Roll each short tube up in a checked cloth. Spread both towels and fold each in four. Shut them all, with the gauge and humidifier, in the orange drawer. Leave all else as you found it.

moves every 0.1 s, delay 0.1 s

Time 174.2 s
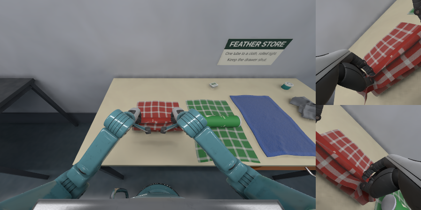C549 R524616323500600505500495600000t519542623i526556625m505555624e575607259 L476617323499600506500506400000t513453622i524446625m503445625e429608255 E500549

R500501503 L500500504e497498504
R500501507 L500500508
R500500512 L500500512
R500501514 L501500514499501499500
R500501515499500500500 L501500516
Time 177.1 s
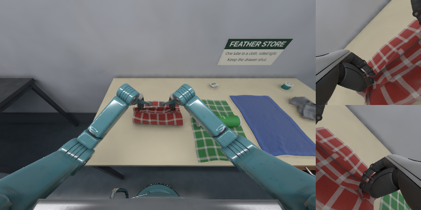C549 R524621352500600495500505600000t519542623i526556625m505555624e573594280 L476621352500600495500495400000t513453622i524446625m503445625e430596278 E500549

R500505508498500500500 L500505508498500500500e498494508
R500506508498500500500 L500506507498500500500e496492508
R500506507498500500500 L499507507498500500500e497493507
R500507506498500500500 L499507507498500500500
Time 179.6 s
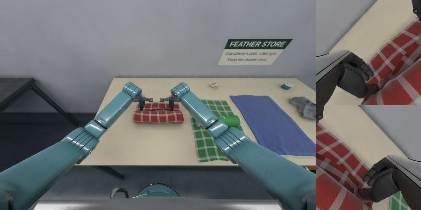C549 R524632362500599486501514599020t515529625i521564626m504564625e567590285 L476632361500599485500485401021t515472624i521436625m504436625e434590285 E500549

R500500503t500499500i500501500m500501500 L500500503t500503500i500497500m500497500
R500499503t500496500i500504500m500504500 L500500503t500503500i500497500m500496500
R500499502t500499500i500501500m500501500 L500499503t500503500i500498500
R500498502t500497500i500503500m500503500 L500498502
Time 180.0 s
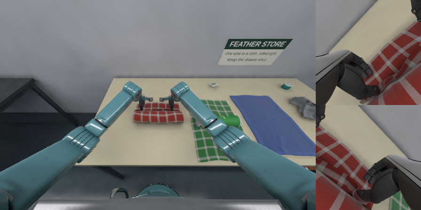C549 R524632363500599486501514599027t515526625i521568626m504568625e566589286 L476632363500599485500485401029t515475624i521431625m504431625e435590286 E500549

R500497502m500501500 L500497501i500498500m500499500
R500496501t500498500i500502500m500502500 L500497501m500499500
R500497501 L500497501
R500498501 L500498501
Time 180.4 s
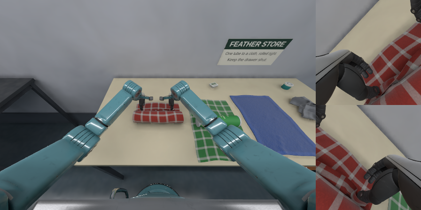C549 R524631363500599486501514599032t515523625i521571626m504571625e566589286 L476631363500599485500485401033t515477624i521429625m504429625e435589286 E500549

hold
hold
hold
R501494501501500500500 L500493501502500500500
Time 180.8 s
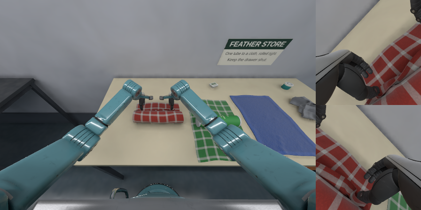C549 R524630364500599486501514599033t515523625i521571626m504571625e566588287 L476630364500599485500485401034t515478624i521428625m504429625e435589286 E500549

R501487501502500500500 L500486502503500500500
R501480501504500500500 L499481502505500500500
R502478501505499500500 L498478501506500500500
R504478499507499500500 L496477499507500500500
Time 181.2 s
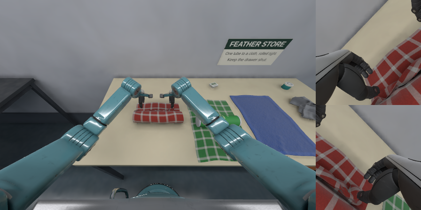C549 R524624364500600491500509600034t515523625i521571626m504571625e567588287 L476624365500600491500491400034t515478624i521428625m504429625e434588286 E500549

R507479496508500500500 L494479497508500500500
R511481493509501500500 L489481493509500500500
R515482491509500500500 L485482491509500500500
R517485490508500500500 L483484490508500500500
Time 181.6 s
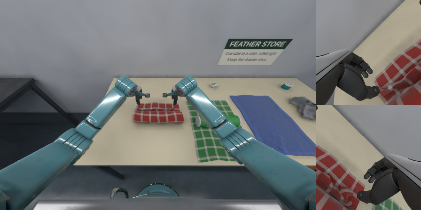C549 R528615363500600503500497600034t515523625i521571626m504571625e572590285 L472615363500600503500503400034t515478624i521428625m504429625e429590284 E500549

R517488490507500500500e522504489 L483488490507500500500
R514492492505500500500 L486492491505500500500
R510495494504500500500 L490495494504500500500
R505497497 L495498497
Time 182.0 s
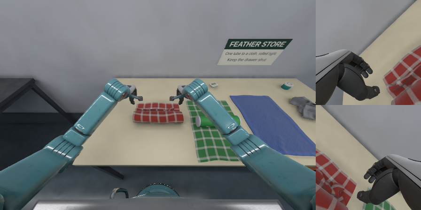C549 R534611359500599513500487599034t515523625i521571626m504571625e581592280 L466610360500599513500513401034t515478624i521428625m504429625e421593279 E500549

hold
L500500500
hold
R499500499 L499500499500501500500e495498500
R490501495503500500500 L492500496501504500500
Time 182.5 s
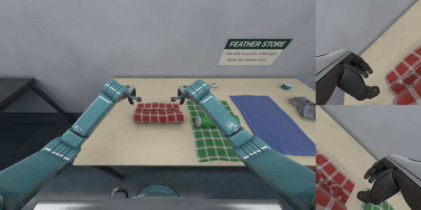C549 R535610359500599514500486599034t515523625i521571626m504571625e582593279 L465610359500599514500514401034t515478624i521428625m504429625e419593277 E500549

R479502491506500500500 L483500493502507499500
R467503485509500499500 L474501488503511499500
R459504481512500499500 L468501485504515499500
R455504480513500500500 L466501483504516499500
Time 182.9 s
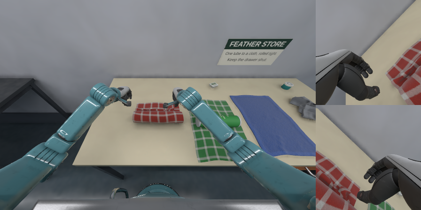C549 R525611355500597524500476597034t515523625i521571626m504571625e578596276 L457610355503598518487518402034t515478624i521428625m504429625e410593272 E500549

R455503480513500500500e477513488 L466500484504516499500
R460504481511500500500e479510490 L469500486504515499500
R466504484510500500500 L473500488503513499500
R474503488508500500500 L480501490502509499500
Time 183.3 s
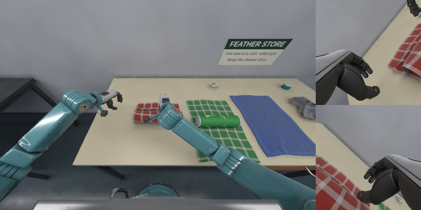C549 R507612347500591540500460591034t515523625i521571626m504571625e569601271 L444610349509597522466524409034t515478624i521428625m504429625e392587260 E500549

R482501492505500500500 L486501493501506500500
R491501496502500500500 L492500497501503500500
R497501499
hold
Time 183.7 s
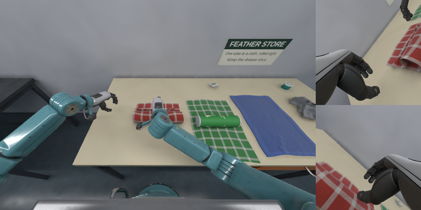C549 R500613344501589547500453589034t515523625i521571626m504571625e563603268 L439610347511597524459526413034t515478624i521428625m504429625e385582254 E500549

hold
Ri500501500
Rt515506500i500510501m500505501
Rt540525492i502535496m500527503
Rt550545477i504558482m500548499
Rt535559461i505555474m501561485
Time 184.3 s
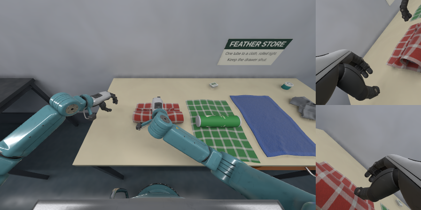C549 R500613344501589546500454589038t533530624i522585626m504581628e563603268 L439610347511597524459526413034t515478624i521428625m504429625e385582254 E500549

Rt501560455m501548480
Rt486540470i502515486m501526484
Rt489517486i501506493m500511491
Rt493505497m500509491
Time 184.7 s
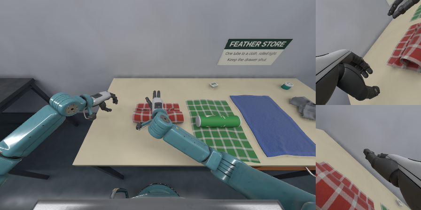C549 R500613344501589546500454589028t563599577i526640601m504645611e563603268 L439610347511597524459526413034t515478624i521428625m504429625e385582254 E500549

R500501500t497501500
R501506500501500500500
R502512499502499500500
R502518498503499500500
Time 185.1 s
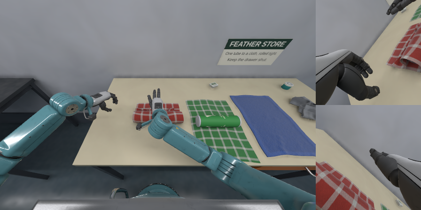C549 R500614344501588547500453588029t556604574i527643597m504653602e563603268 L439610347511597524459526413034t515478624i521428625m504429625e385582254 E500549

R503523498503500500500
R503525498503500500500e507504492
R503525498503500500500e507503493
R503523498503500500500
